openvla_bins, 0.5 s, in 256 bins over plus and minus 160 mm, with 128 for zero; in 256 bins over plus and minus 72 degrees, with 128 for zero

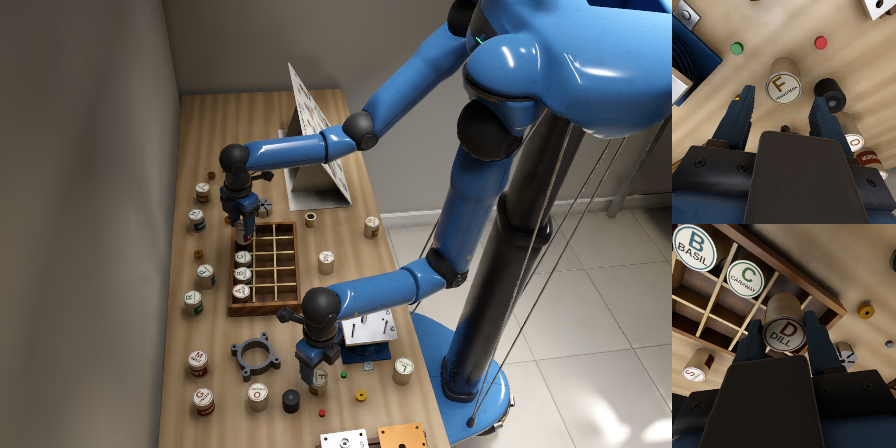R -247 5 1466, -5 70 71, -77 -48 42, 42. L -39 316 1215, -5 71 71, -66 51 -55, 59. Base. Camera 2017, 5 -71 -71

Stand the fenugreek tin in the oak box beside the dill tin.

127 136 137 128 128 128 90 128 134 133 128 127 127 161 128 128 128
